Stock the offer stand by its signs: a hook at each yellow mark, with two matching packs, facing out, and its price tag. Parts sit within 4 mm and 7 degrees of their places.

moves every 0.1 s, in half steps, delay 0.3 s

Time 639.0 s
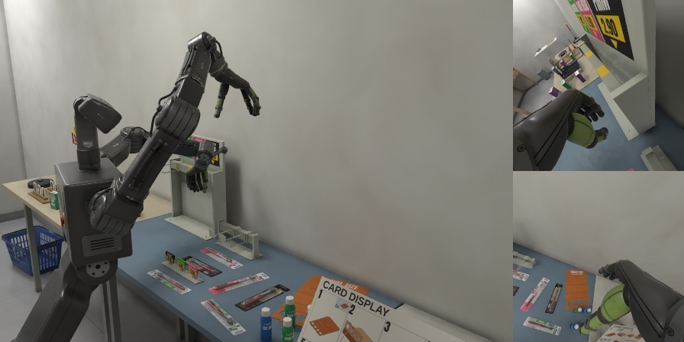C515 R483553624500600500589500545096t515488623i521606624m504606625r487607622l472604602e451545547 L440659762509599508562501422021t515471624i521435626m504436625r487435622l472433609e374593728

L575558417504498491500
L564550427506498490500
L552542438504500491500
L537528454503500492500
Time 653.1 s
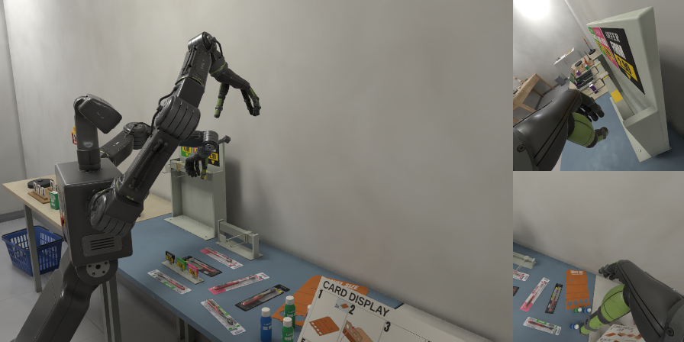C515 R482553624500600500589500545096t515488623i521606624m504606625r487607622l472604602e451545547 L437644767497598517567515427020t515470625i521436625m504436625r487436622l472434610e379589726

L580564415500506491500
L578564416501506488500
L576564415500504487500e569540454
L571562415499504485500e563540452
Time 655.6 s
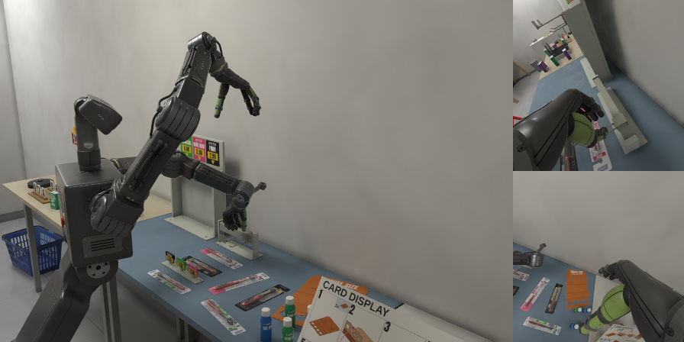C515 R483553624500600500589500545096t515488623i521606624m504606625r487607622l472604602e450546548 L480683718517597515563501423020t515470625i521436625m504436625r487436622l472434610e417611702

L497522499
L497510499
hold
hold
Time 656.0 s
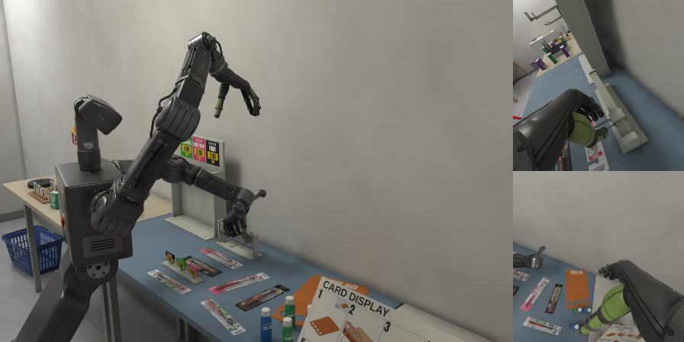C515 R483553624500600500589500545096t515488623i521606624m504606625r487607622l472604602e450546548 L480690718517597515563501423020t515470625i521436625m504436625r487436622l472434610e418616701

Lt500494500i500505500m500505500r500505500l500506500
hold
Lt500494500i500506500m500505500r500505500l500506500
Lt500495500i500506500m500505500r500505500l500507500
Lt500495500i500506500m500505500r500505500l500506500
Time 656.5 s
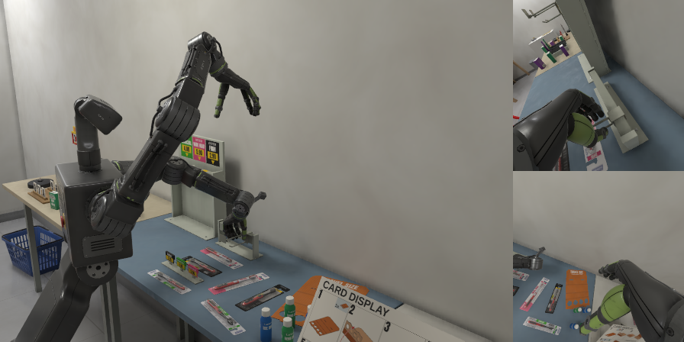C515 R483553624500600500589500545096t515488623i521606624m504606625r487607622l472604602e450546548 L480693718517597515563501423018t515469625i521437626m504437625r487437622l472435610e418617700

Lt500495500i500506500m500505500r500506500l501506499
Lt500495500i500505500m500505500r500506500
Lt500497499i500502499m500501500r500506500l500504500
Lt501494497i499503498m500500499
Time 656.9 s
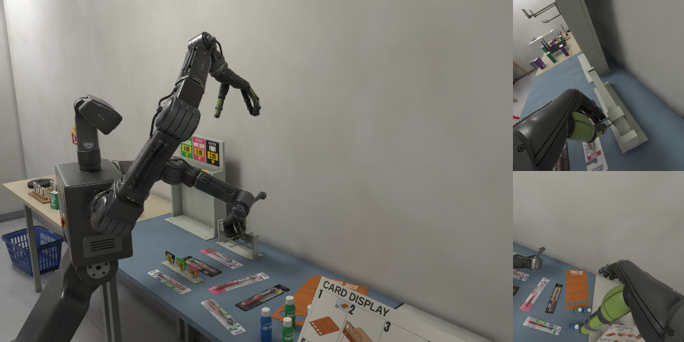C515 R483553624500600500589500545096t515488623i521606624m504606625r487607622l472604602e450546548 L480693718517597515563501423003t515462625i521445626m504444626r487444622l472444610e418617700

Li499503498
L497498499t501491498i500503499m500502500r500503500l500502500
L497496499m500502500
L497490499
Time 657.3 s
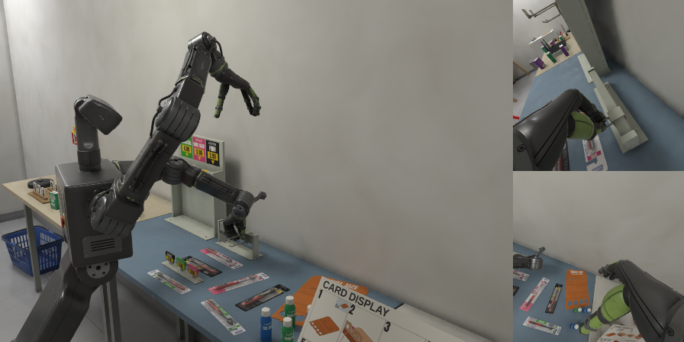C515 R483553624500600500589500545096t515488623i521606624m504606625r487607622l472604602e450546548 L480693718517597515563501423000t515460625i521449626m504447625r487451622l472449609e418617700

L497480499
L497468499
L497458499e497470504
L496452500
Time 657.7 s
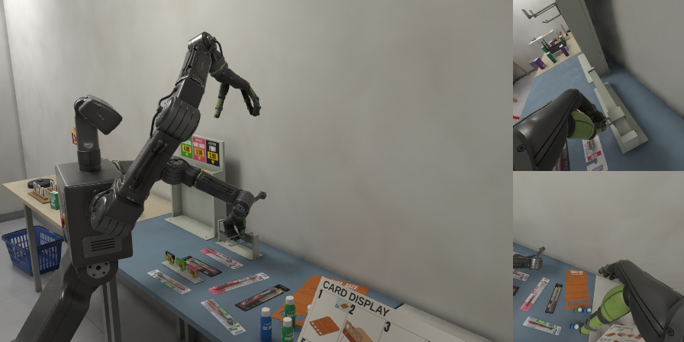C515 R483553624500600500589500545096t515488623i521606624m504606625r487607622l472604602e450546548 L480692718517597515563501423000t515460625i521449626m504448625r487453622l472450610e418617701

L492448506500502500500
L477446521498504505500
L463442537497504508500
L447442549496502511500
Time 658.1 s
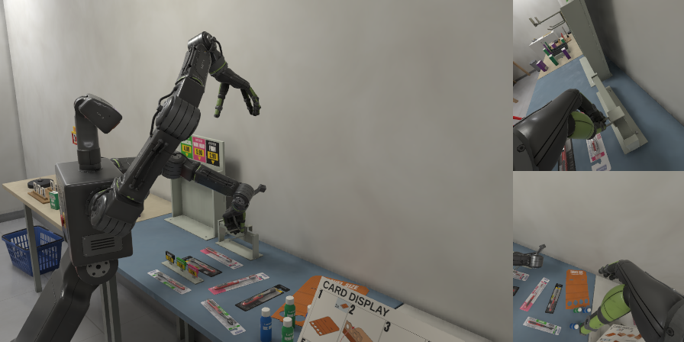C515 R483553624500600500589500545096t515488623i521606624m504606625r487607622l472604602e450545547 L480684718517597515563501423000t515460625i521449626m504448625r487453622l472450610e417611702

L433442558495502512500
L428442561495502512500e440460546
L425442560494500510500e436458541
L422444558494500510500
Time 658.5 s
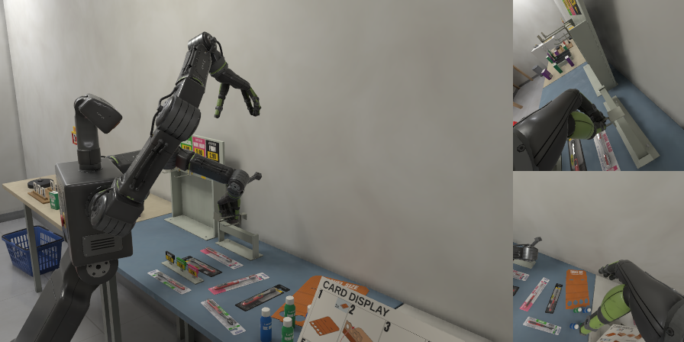C515 R483553623500600500589500545096t515488623i521606624m504606625r487607622l472604602e450545547 L473672726512598513561503421000t515459625i521449626m504449625r487453622l472450610e410604710

L421446556495498507500
L422446553494498505500
L419446552493496504500
L420444554496496500500
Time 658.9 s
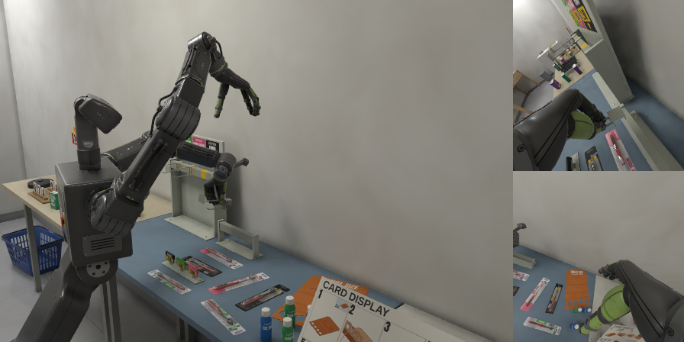C515 R483553624500600500589500545096t515488623i521606624m504606625r487607622l472604602e450545547 L456660739505600508560504420000t515459625i521449626m504449625r487453622l472450610e395595720

L422442555498496496500e420484520
L431442559501494493500e430484513
L439442566506494490500e437488509
L459448570512496487500
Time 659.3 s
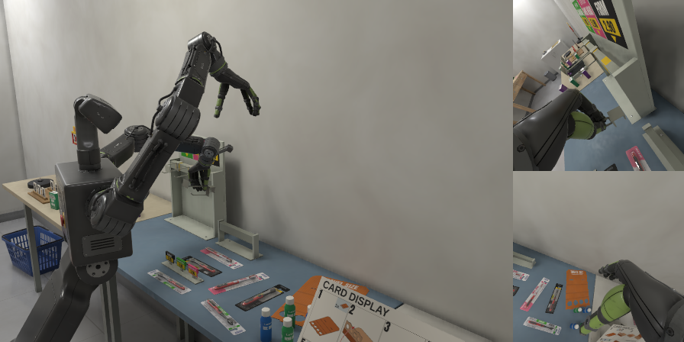C515 R482553624500600500589500545096t515488623i521606624m504606625r487607622l472604602e450545547 L439649751503600504562501422000t515459625i521449626m504449625r487453622l472450610e377591727

L479458569514498488500
L498476559512498492500
L514492545508500494500
L519498529
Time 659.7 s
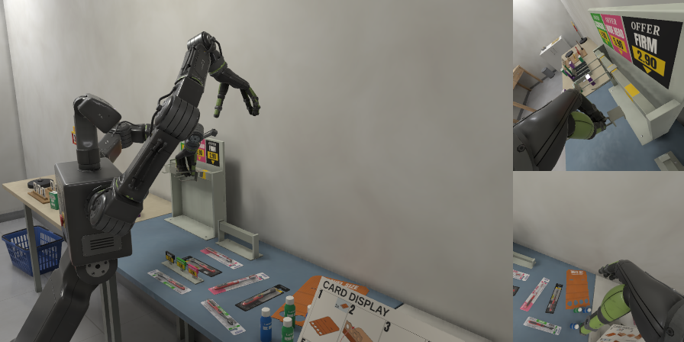C515 R482553624500600500589500545096t515488623i521606624m504606625r487607622l472604602e451545547 L427637766510599508565499424000t515459625i521449626m504449625r487453622l472450610e363589729

L516498514
L508498503502500499500l501501499
hold
hold
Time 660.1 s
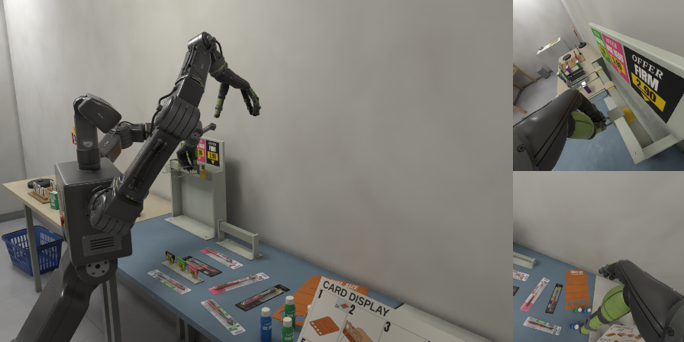C515 R483553624500600500589500545096t515488623i521606624m504606625r487607622l472604602e451545547 L429635777515598513565500424000t515459625i521449626m504449625r487453622l472450610e364589729

hold
hold
hold
Ll500499500
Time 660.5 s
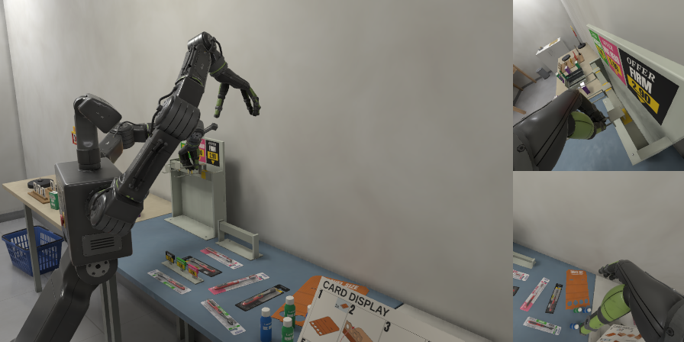C515 R482553624500600500589500545096t515488623i521606624m504606625r487607622l472604602e451545547 L430635778515598514565500424000t515459625i521449626m504449625r487453622l473451609e365590729

L500496496
hold
L500496496
hold
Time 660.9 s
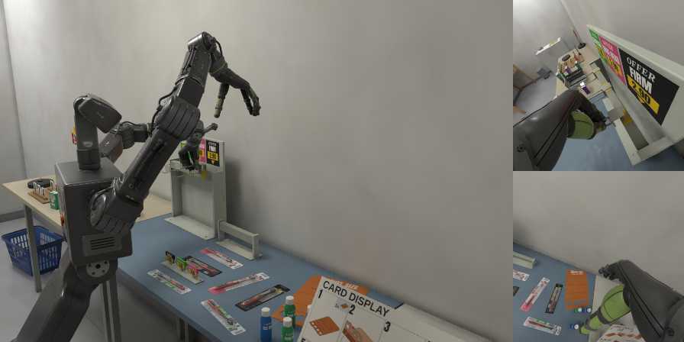C515 R482553624500600500589500545096t515488623i521606624m504606625r487607622l472604602e451545547 L430635778515598514565501424000t515459625i521449626m504449625r487453622l473450609e365590729

hold
L502498499
L504500503501500497500
L507500505500498496500
L510502506500498496500
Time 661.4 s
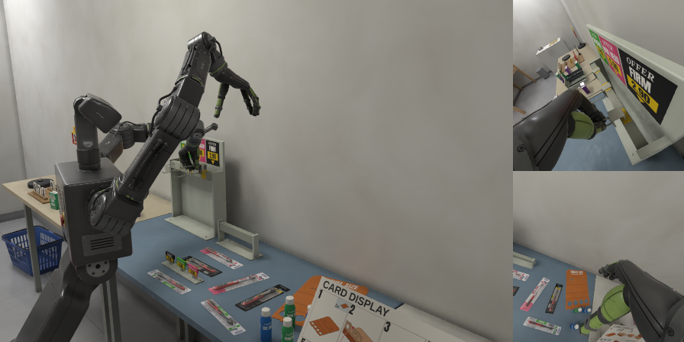C515 R482553624500600500589500545096t515488623i521606624m504606625r487607622l472604602e451545547 L430635778515598514565501424000t515459625i521449626m504449625r487453622l472450609e365590729

L509502504500498496500
L505500502
L502500499l499500500
L499504498
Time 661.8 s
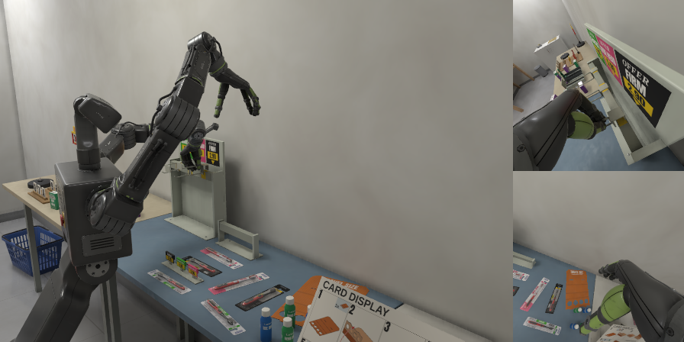C515 R482553624500600500589500545096t515488623i521606624m504606625r487607622l472604602e451545547 L432636780518597514566499425000t515459625i521449626m504449625r487453622l472450609e367590729

L498512496
L498518496
L498520496
L498518496
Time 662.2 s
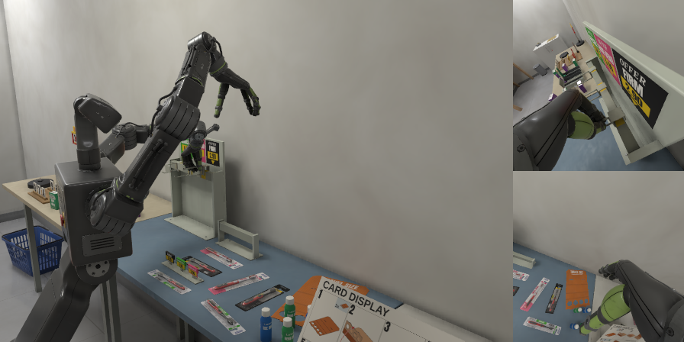C515 R482553624500600500589500545096t515488623i521606624m504606625r487607622l472604602e451545547 L433637780519597514566498425000t515459625i521449626m504449625r487453622l472449609e367591729

L498512496e502500499
L498506496
hold
hold
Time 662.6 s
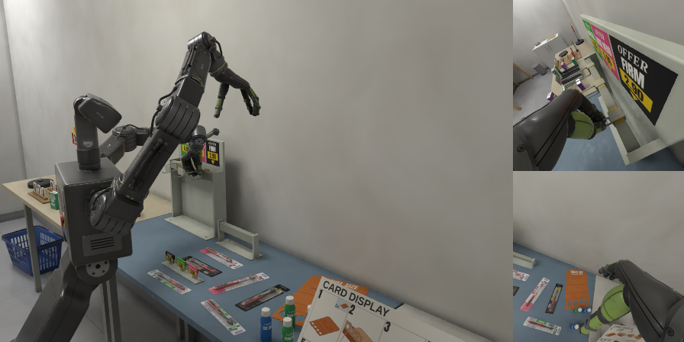C515 R482553624500600500589500545096t515488623i521606624m504606625r487607622l472604602e451545547 L433642780519597514566498425000t515459625i521449626m504449625r487453622l471449609e367593730

hold
Lt501494498i500502499l501501500
Lt500498500i500501500l501500500
L498498496t500501500i500499500m500499500r500499500l500499500
Lt500503500i500494502m500496500r500496500l499497500
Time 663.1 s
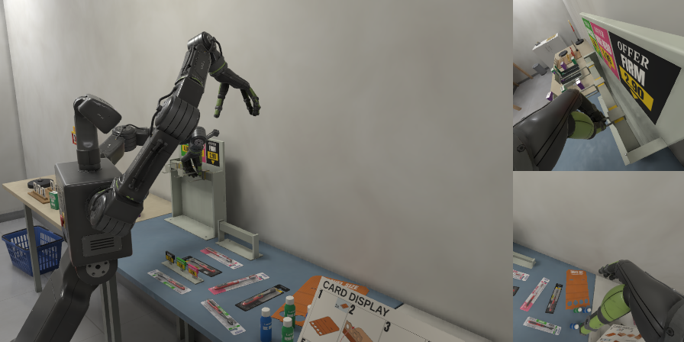C515 R482553624500600500589500545096t515488623i521606624m504606625r487607622l472604602e450545547 L432643780519597514566498425000t515459625i521449626m504448625r487453622l471449609e367592729

Lt500504499i500491501m500494500r500494500l500495500
Lt500512499i500484500m500488500r500487500l499488500
Lt500510499i500488499m500491500r500490500l500488500
Lt500506500i500491499r500489500
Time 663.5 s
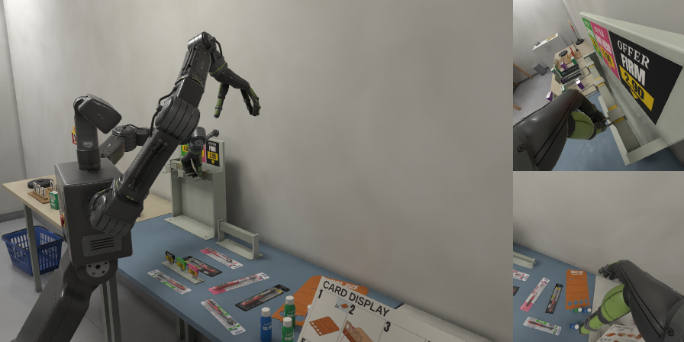C515 R482553624500600500589500545096t515488623i521606624m504606625r487607622l472604602e450545547 L432643780519597514566498425000t514461625i521449626m504448625r487453622l472449609e367592729

Li500498499m500498501l501495500
Li500501499
Ll501499500
hold
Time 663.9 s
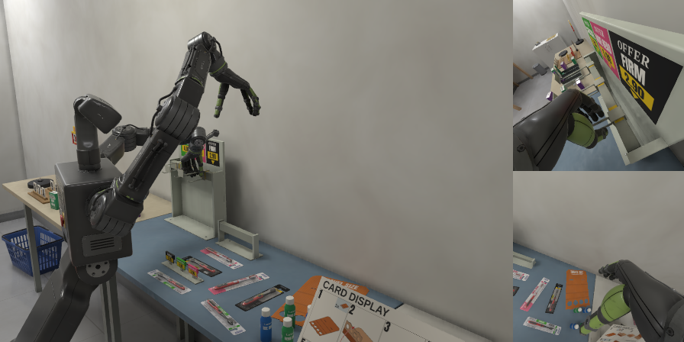C515 R482553624500600500589500545096t515488623i521606624m504606625r487607622l472604602e450545547 L432643780519597514566498425021t514471624i521435626m504436625r487439622l471435609e367592729

L499494498
L499486498
L500474496
L501462493
L504452491502500499500
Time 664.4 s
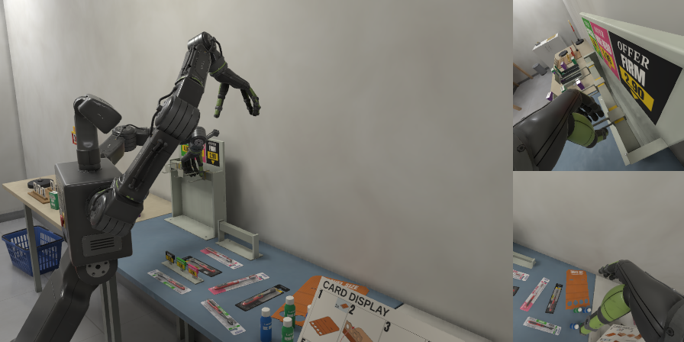C515 R482553624500600500589500545096t515488623i521606624m504606625r487607622l472604602e450545547 L432643780519597514566498425021t514471625i521436625m504435626r487436622l473433609e367592729

L524446477508502503500
L546450454514504506500
L568470425513508509500e561474478
L577496405508510512500e571480473
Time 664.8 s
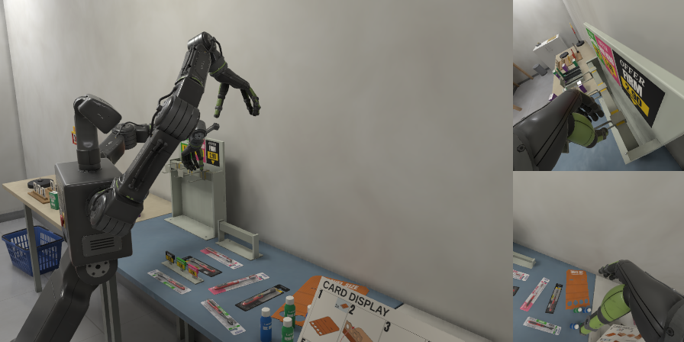C515 R482553624500600500589500545096t515488623i521606624m504606625r487607622l472604602e450545547 L434634779519597515566499425021t514471625i521436625m504435626r487436622l473433609e367590729

L575524395502510513500e575492471
L567548392497510513500
L555562396496510513500
L549570397495508512500
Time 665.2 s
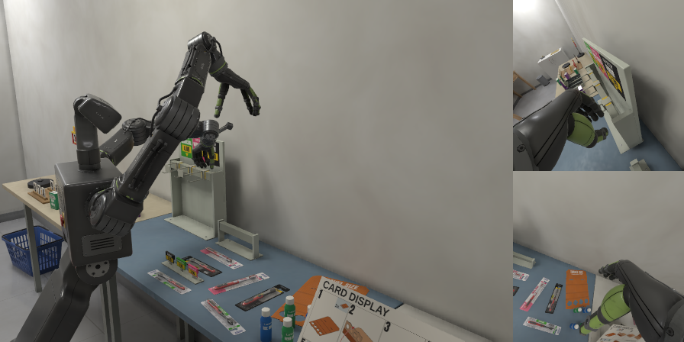C515 R483553624500600500589500545096t515488623i521606624m504606625r487607622l472604602e451545547 L448631763513597522561510421021t514471625i521436625m504435626r487436622l473433609e379585725

L544574397494508510500e571530467
L542576398492508511500e568530461
L538574398494508510500e566534458
L534574395495506507500
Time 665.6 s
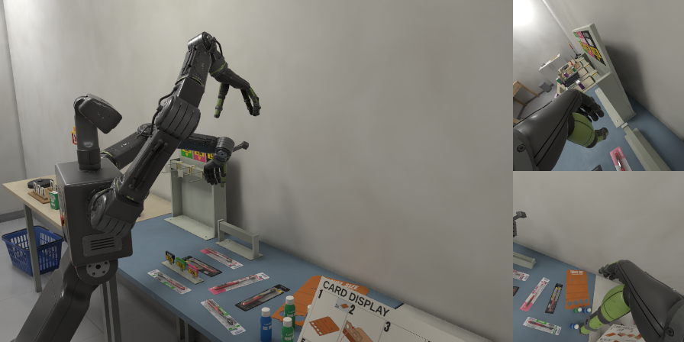C515 R482553624500600500589500545096t515488623i521606624m504606625r487607622l472604602e450545547 L461645740505598518554513417021t514471625i521436625m504435626r487436622l473433609e395589719

L529574393494506505500
L527574394493506504500
L524574392492504502500e554546443
L520572389492502502500
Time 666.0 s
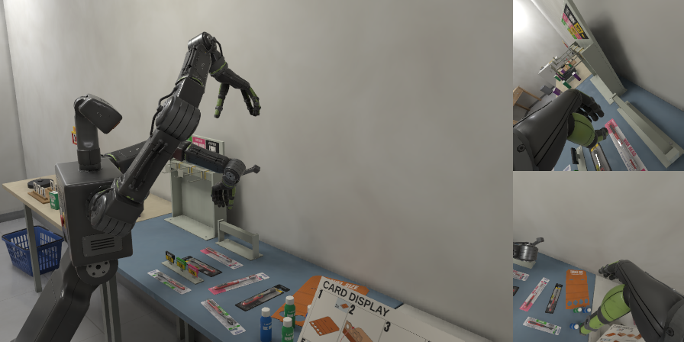C515 R483553624500600500589500545096t515488623i521606624m504606625r487607622l472604602e450545547 L468660720499599514550513414021t514471625i521436625m504435626r487436622l473433609e409596710

L517570391492502502500
L514570390491502500500
L510568392492500497500
L507564394491500496500
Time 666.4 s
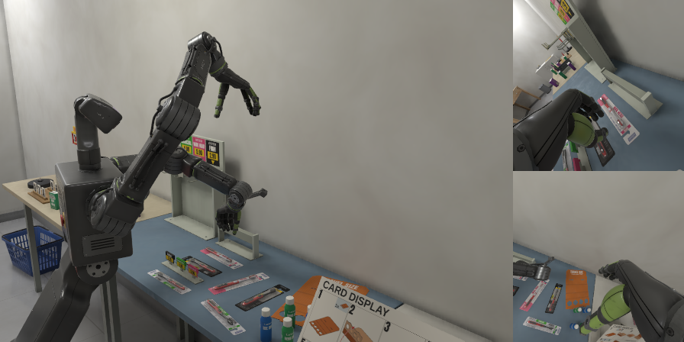C515 R483553624500600500589500545096t515488623i521606624m504606625r487607622l472604602e450545547 L474679693497600508546509412021t514471625i521436625m504435626r487436622l473433609e421607698

L502552411494498496500
L499540427494498496500e511550454
L498526452e500544473
L497516472496500497500e499528485
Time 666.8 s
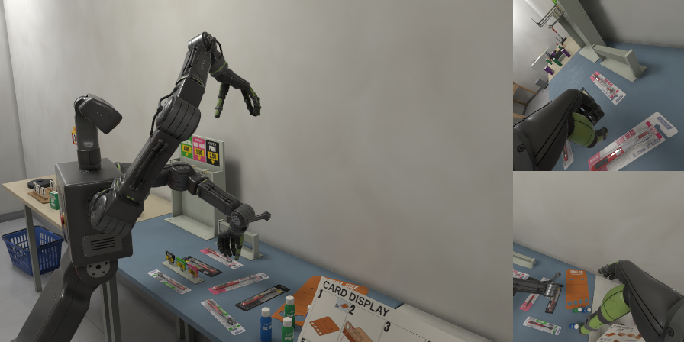C515 R483553623500600500589500545096t515488623i521606624m504606625r487607622l472604602e450545547 L476694670498600502546503411021t514471625i521436625m504435626r487436622l473433609e428619684

L497506490e499512494
L496500497
hold
hold
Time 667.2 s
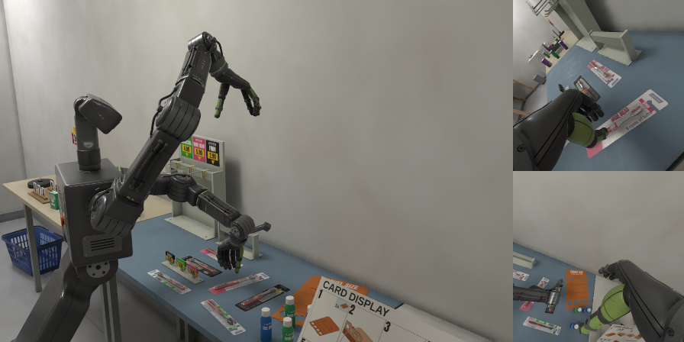C515 R483553623500600500589500545096t515488623i521606624m504606625r487607622l472604602e450545547 L477699660500600500547500412021t514471625i521436625m504435626r487436622l473433609e429627677

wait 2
L496498504
L496498506
L497498504
hold
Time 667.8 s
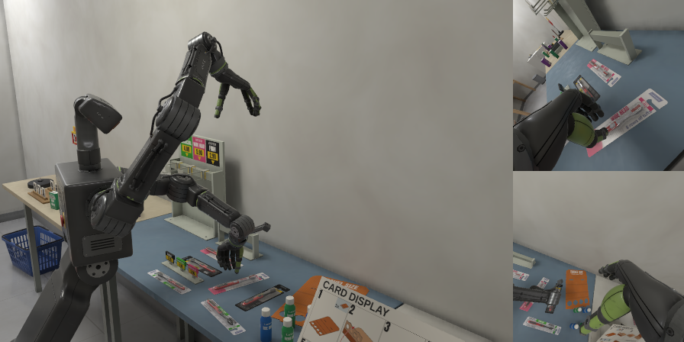C515 R483553623500600500589500545096t515488623i521606624m504606625r487607622l472604602e450545547 L476699660500600500547500412021t514471625i521436625m504435626r487436622l473433609e429627677

hold
L496508500t501506500i500494501m500494500r500494500l500494500
L496522500501500502500e495522491
L496540500i500495500e494544483
L496550500e491556478
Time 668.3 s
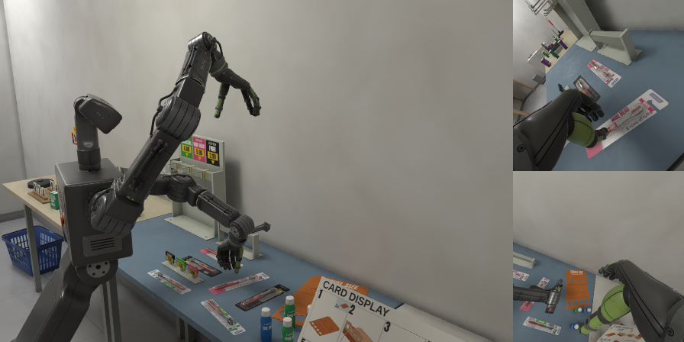C515 R483553623500600500589500545096t515488623i521606624m504606625r487607622l472604602e450545547 L476699660500600500547500412021t514471625i521436625m504435626r487436622l473433609e428627677

L496544500e490544480
L496530502e496528484
L496514502502500499500
hold
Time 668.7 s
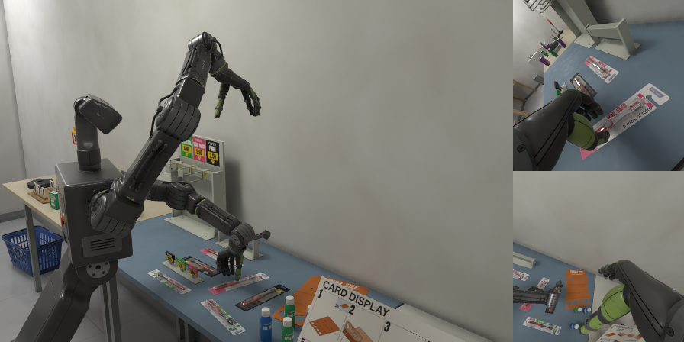C515 R483553623500600500589500545096t515488623i521606624m504606625r487607622l472604602e450545547 L476708660499600500547501412032t515477625i521430625m504430626r487430622l473428609e427636674

hold
Lt500494500i500505500m500506500r500506500l500505500
hold
Lt500494500i500505500m500506500r500506500l500505500
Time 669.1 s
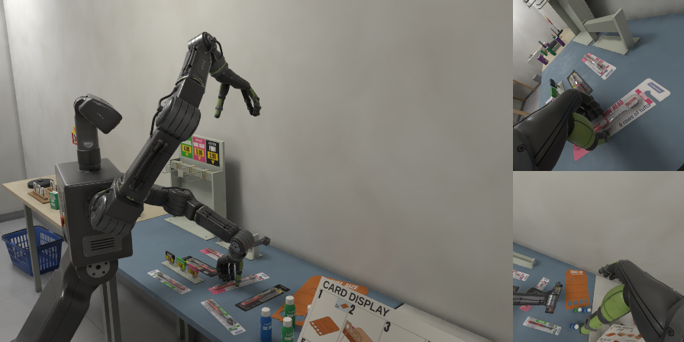C515 R483553623500600500589500545096t515488623i521606624m504606625r487607622l472604602e450545547 L476712660499600501547501412033t515477625i521429625m504430626r487430622l473427609e426639673

Lt500495500i500505500m500506500r500506500l500505500
Lt500495500i500505500m500506500r500506500l500505500
Lt499497500i500505500m500506500r500506500l500505500
Lt500497499i500501500m500502499l500506500
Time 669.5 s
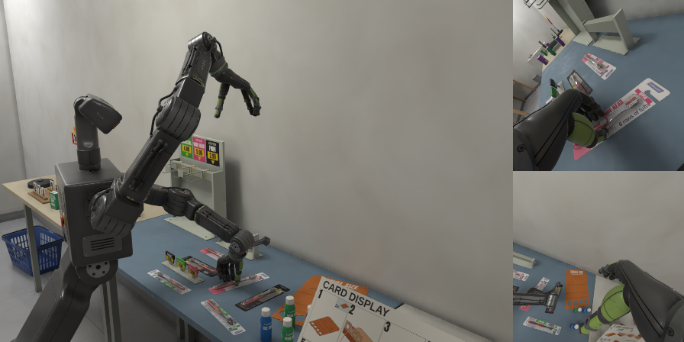C515 R483553623500600500589500545096t515488623i521606624m504606625r487607622l472604602e450545547 L476712660499600501547501412022t515471625i521434625m504435626r487435622l473432609e426639673

Lt500491497i500502499r500502499
Lt501486496i499504498m500502498r500502499
Li499506498m500503498
Li500507498m500504498l500501500
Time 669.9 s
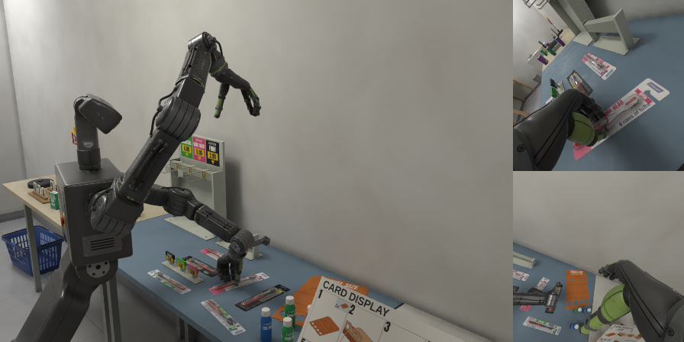C515 R483553623500600500589500545096t515488623i521606624m504606625r487607622l472604602e450545547 L476712660499600501547501412017t515471625i521438626m504440626r487441622l473439609e426639673

Li500507498
hold
Lt499488496
hold
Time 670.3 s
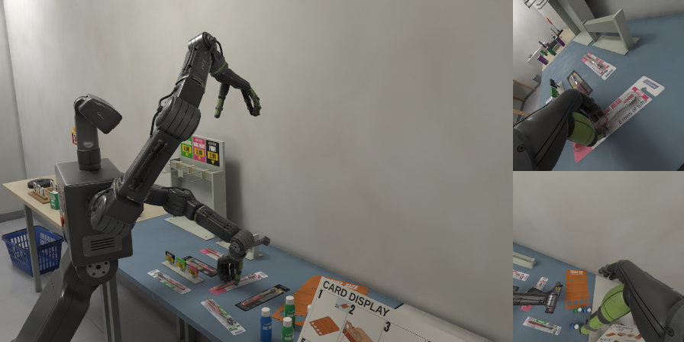C515 R483553623500600500589500545096t515488623i521606624m504606625r487607622l472604602e450545547 L476712660499600501547501412015t516468625i521437625m504439625r487442622l473442609e426639673

L498496501t499490497i500506498
L498488501t499492498i500505499m500503499
L500480500497500499500t499493498i500504499
L507474501488504495500t499494499m500502500
L517468503479508493500t499495499i500503499r501501500
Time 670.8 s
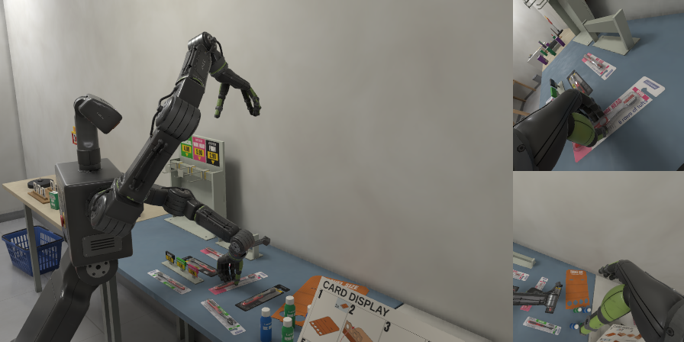C515 R483553623500600500589500545096t515488623i521606624m504606625r487607622l472604602e450545547 L476712660499600501547501412015t516468624i521437625m504439625r487442622l473442609e426639673

L524464503470510489500t498495499
L528466502461514486500t498495499
L527470500455514482500t499496499i500502500
L522474500453514481500m501501499
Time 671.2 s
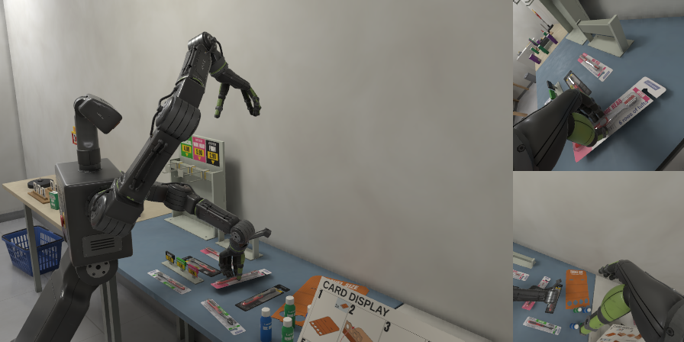C515 R483553623500600500589500545096t515488623i521606624m504606625r487607622l472604602e450545547 L479706660503599489544489411016t516469625i521437625m504439626r487442622l473442609e426636678

L515480499453512481500
L510486497452512480500e460512554
L504490498445512476500e447524558
L499492503438510471500e431538559
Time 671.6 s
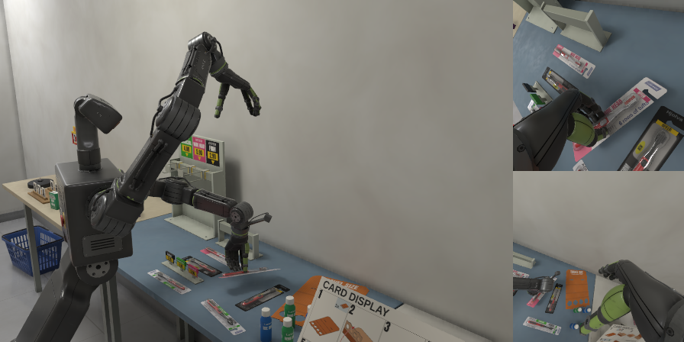C515 R483553623500600500589500545096t515488623i521606624m504606625r487607622l472604602e450545547 L485700658512589456531455416017t515470625i521437626m504439626r488442622l473442609e420635690

L492494511440508465500
L488492517444506461500
L483492524452504457500
L482490531460500455500
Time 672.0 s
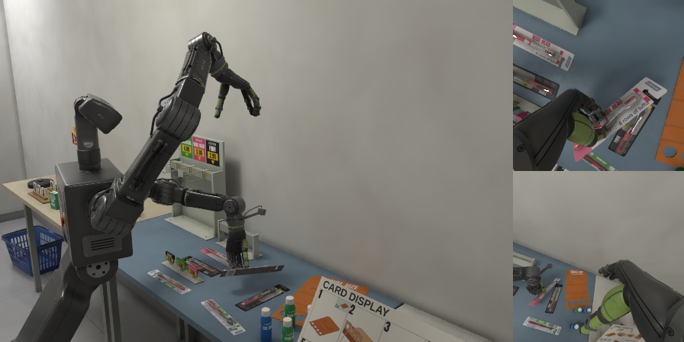C515 R483553623500600500589500545096t515488623i521606624m504606625r487607622l472604602e450545547 L487697657522560423513420442017t515470625i521437626m504439625r488442622l473442609e409640703

L481488539469496453500t500496499
L480486544478492453500
L475486548485490454500
L474488551491488455500
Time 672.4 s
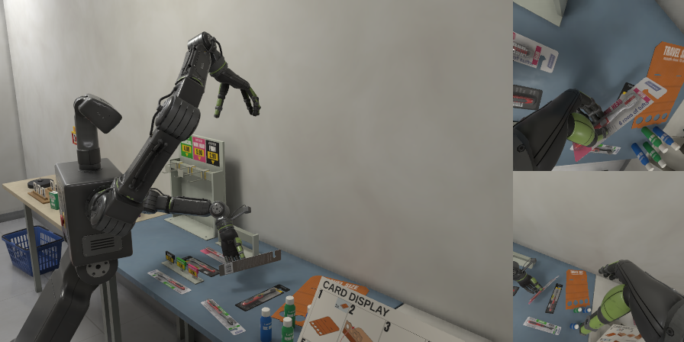C515 R482553624500600500589500545096t515488623i521606624m504606625r487607622l472604602e450545547 L484694663534521408483406472017t515470625i521437626m504439625r488442622l473442609e390651711

L473488556496484457500
L467488559502482459500
L464488561507478461500
L464486561511476463500
